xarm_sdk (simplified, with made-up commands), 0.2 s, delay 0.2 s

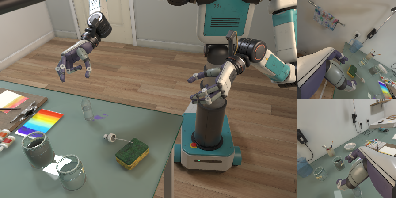R 445 -535 207, 77 23 -60, 29 -96 1, 66, tips 15 7 122, 23 88 123, 6 88 123, -8 31 78, -18 32 70. L 501 -141 199, 3 -93 -37, -98 -10 16, 66, tips 15 -7 122, 23 -88 123, 6 -88 123, -9 -31 78, -18 -32 71. Camera 1131 -188 637, -79 -12 -60, -11 99 -5
right.set_servo_cartesian([444.6, -535.0, 206.7, 178.9, -53.3, 18.0])
right.set_gripper_position(601)
right.move_thumb(15.2, 7.4, 122.3)
right.move_index(23.3, 88.2, 123.0)
right.move_middle(6.0, 88.3, 123.0)
right.move_ring(-8.4, 31.4, 78.4)
right.move_little(-18.4, 32.2, 70.4)
left.set_servo_cartesian([501.0, -140.8, 198.6, 156.2, -66.3, -62.3])
left.set_gripper_position(600)
left.move_thumb(15.2, -7.5, 122.3)
left.move_index(23.3, -88.4, 123.0)
left.move_middle(6.1, -87.9, 123.0)
left.move_ring(-8.6, -31.1, 78.4)
left.move_little(-18.2, -32.1, 70.5)

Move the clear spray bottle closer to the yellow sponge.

right.set_servo_cartesian([423.0, -562.0, 165.9, 179.3, -52.0, 34.7])
right.set_gripper_position(599)
right.move_thumb(15.2, 7.3, 122.3)
right.move_index(23.3, 88.2, 123.3)
right.move_middle(6.0, 88.5, 123.0)
right.move_ring(-8.5, 31.5, 77.8)
right.move_little(-17.6, 32.6, 70.0)
left.set_servo_cartesian([460.8, -213.0, 150.7, 165.6, -68.5, -73.6])
left.set_gripper_position(598)
left.move_thumb(15.2, -7.3, 122.3)
left.move_index(23.3, -88.4, 123.3)
left.move_middle(6.1, -88.1, 123.0)
left.move_ring(-8.7, -31.1, 77.7)
left.move_little(-17.5, -32.4, 70.8)
